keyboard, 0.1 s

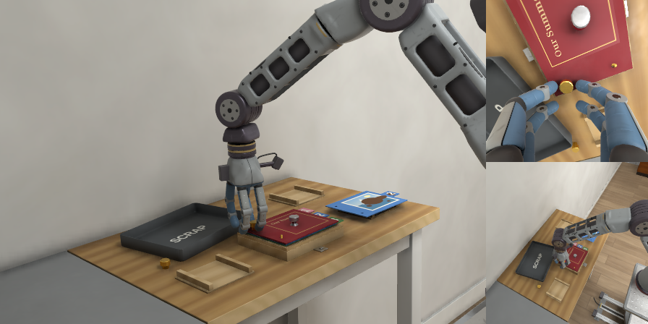R -18 436 1224, 1 100 0, 37 0 -93, 27, tips 18 -21 147, 18 22 147, -18 22 146, -18 -22 146. Base. Camera 492, -1 24 97, 100 6 0

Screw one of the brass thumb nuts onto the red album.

> d1 s2 q7 x9 thumb 0 1 0 index 0 -1 0
